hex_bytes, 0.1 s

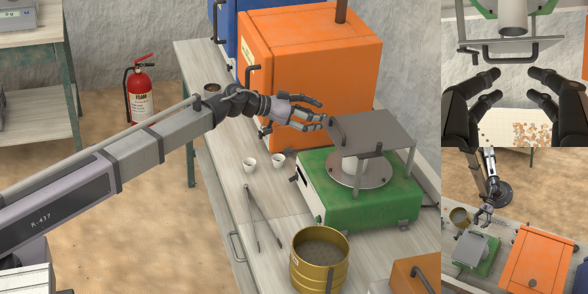R 259 952 1398, 95 28 11, -11 0 99, 36, tips 18 -26 147, 18 26 146, -18 26 147, -18 -26 147. Camera 1288, -1 60 80, 100 1 0

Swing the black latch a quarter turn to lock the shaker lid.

7E17B284C7E47EB860B65800800800800800800800800800800800800
